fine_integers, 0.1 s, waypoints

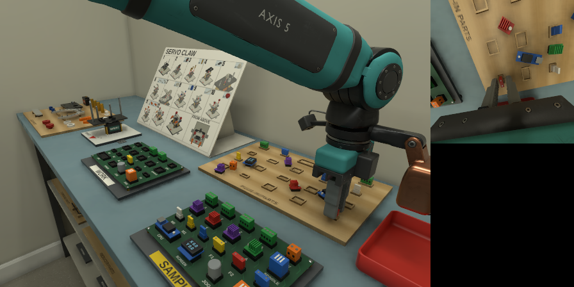R 661 -355 30, 0 0 -100, 97 -24 0, 18. Camera 216 -405 313, 77 52 -38, 56 -83 0
66149,-35527,2982,-24695,-19399,5,1770

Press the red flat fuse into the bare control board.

66147,-35526,2974,-24700,-19400,5,1770
